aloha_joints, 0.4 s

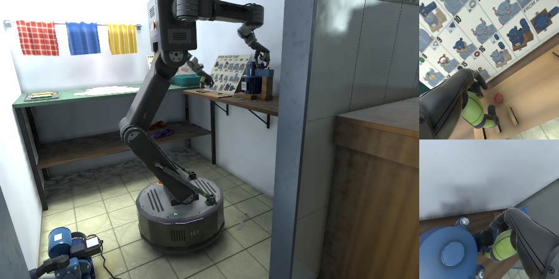R joints 86 0 -96 72 52 -96 112, 559 25 958, 2 0 -100, 78 -62 1, 19, tips 12 22 125, 15 69 126, 7 43 65, -9 40 58, -21 40 53. L joints 28 87 -71 102 26 -24 70, 380 480 791, -1 1 -100, -99 -15 0, 23, tips 16 -21 106, 17 -73 107, 6 -44 74, -10 -41 66, -21 -39 60. Torso joints 457. Base. Camera -316 -1296 1027, 35 88 -32, 93 -38 -3
[0.482, 1.510, -1.234, 1.789, 0.453, -0.417, 1.229, 0.24, 0.016, -0.021, 0.106, 0.017, -0.073, 0.107, 0.006, -0.044, 0.074, -0.010, -0.041, 0.066, -0.021, -0.039, 0.060, 1.495, -0.007, -1.675, 1.254, 0.914, -1.681, 1.946, 0.19, 0.012, 0.022, 0.125, 0.015, 0.069, 0.126, 0.007, 0.043, 0.065, -0.009, 0.040, 0.058, -0.021, 0.040, 0.053, 0.457, 0.000, 0.000, 0.000]

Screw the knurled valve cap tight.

[0.478, 1.503, -1.235, 1.781, 0.440, -0.413, 1.239, 0.24, 0.016, -0.020, 0.106, 0.017, -0.073, 0.107, 0.006, -0.044, 0.074, -0.010, -0.041, 0.067, -0.021, -0.039, 0.060, 1.515, 0.230, -1.706, 1.501, 0.883, -1.228, 1.365, 0.29, 0.014, 0.016, 0.125, 0.015, 0.076, 0.126, 0.007, 0.043, 0.072, -0.009, 0.039, 0.061, -0.021, 0.040, 0.055, 0.461, 0.000, 0.000, 0.000]
